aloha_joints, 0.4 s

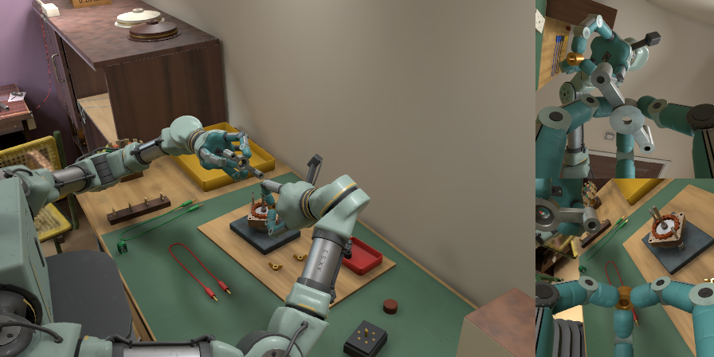R joints 71 16 -38 76 -109 105 -99, 551 33 220, -15 86 -49, 42 -39 -82, 12, tips 0 -14 131, 12 8 132, -13 6 132. L joints 53 50 -36 105 -55 50 -21, 518 118 288, 21 -97 9, 71 21 67, 24, tips 0 22 145, 16 -10 146, -18 -10 145. Torso joints 257. Base. Camera 201 -777 804, 34 79 -51, 91 -41 -4
[0.923, 0.876, -0.636, 1.835, -0.960, 0.866, -0.363, 0.17, 0.000, 0.022, 0.145, 0.016, -0.010, 0.146, -0.018, -0.010, 0.145, 1.240, 0.282, -0.670, 1.326, -1.903, 1.834, -1.723, 0.09, 0.000, -0.014, 0.131, 0.012, 0.008, 0.132, -0.013, 0.006, 0.132, 0.257, 0.000, 0.000, 0.000]

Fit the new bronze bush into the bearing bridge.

[0.924, 0.876, -0.636, 1.835, -0.960, 0.866, -0.363, 0.07, 0.000, -0.009, 0.126, -0.009, 0.011, 0.127, 0.008, 0.013, 0.125, 1.087, 0.165, -0.417, 1.425, -1.766, 1.660, -1.488, 0.00, 0.000, -0.003, 0.124, -0.002, -0.003, 0.119, 0.004, -0.001, 0.119, 0.257, 0.000, 0.000, 0.000]
